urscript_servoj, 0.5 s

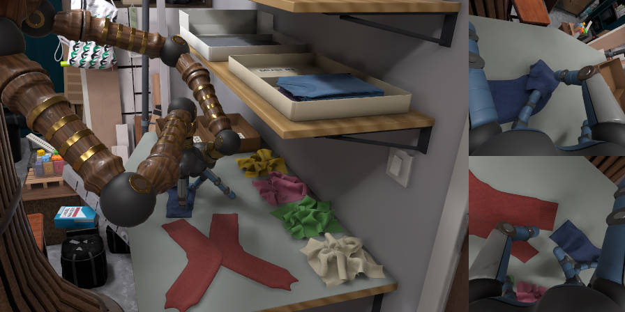R joints 50 55 -101 123 55 -100 -6, 499 -112 883, 0 0 -100, 19 98 0, 50, tips 0 -35 179, 146 0 157, -1 35 178, -146 0 157. L joints 10 77 -120 79 102 -106 23, 502 116 860, -51 59 -63, -41 48 78, 47, tips 0 34 179, 146 0 158, 0 -33 178, -146 0 157. Torso joints 401. Camera 379 -1275 1552, 21 89 -41, 98 -22 3
servoj([0.8752, 0.9656, -1.7659, 2.1498, 0.9583, -1.7500, -0.1005]) # right
rq_move(190) # right
set_thumb([0.000, -0.035, 0.179]) # right
set_index([0.146, 0.000, 0.157]) # right
set_middle([-0.001, 0.035, 0.178]) # right
set_ring([-0.146, 0.000, 0.157]) # right
servoj([0.1714, 1.3466, -2.0899, 1.3827, 1.7806, -1.8466, 0.4005]) # left
rq_move(193) # left
set_thumb([0.000, 0.034, 0.179]) # left
set_index([0.146, 0.000, 0.158]) # left
set_middle([0.000, -0.033, 0.178]) # left
set_ring([-0.146, 0.000, 0.157]) # left
set_torso([0.401])

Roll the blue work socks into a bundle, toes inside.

servoj([0.8744, 0.9651, -1.7665, 2.1487, 0.9575, -1.7494, -0.1004]) # right
set_thumb([0.000, -0.034, 0.178]) # right
set_index([0.146, 0.000, 0.158]) # right
set_middle([0.000, 0.035, 0.178]) # right
servoj([0.1818, 1.3498, -2.0853, 1.4104, 1.7703, -1.8325, 0.4111]) # left
rq_move(190) # left
set_thumb([0.000, 0.035, 0.179]) # left
set_middle([0.000, -0.035, 0.179]) # left
